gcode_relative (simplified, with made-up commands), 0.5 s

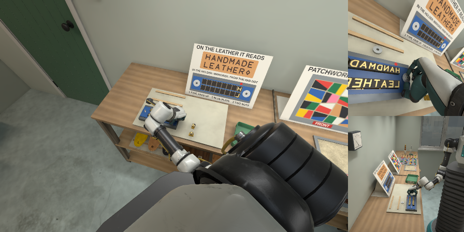R 410 -345 32, 0 1 -100, 17 -99 -1, 11, tips 12 29 106, 18 65 107, 6 45 63, -10 43 56, -22 42 51. Base. Head -38 55. Camera 46 -48 740, 45 -36 -82, -62 -78 0

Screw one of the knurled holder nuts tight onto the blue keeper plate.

G91 G1 X0.0 Y0.0 Z0.0 A0.0 B0.0 C0.0 S16.4
M100 (thumb) -8.6 -20.0 8.2
M100 (index) -3.0 17.2 7.6
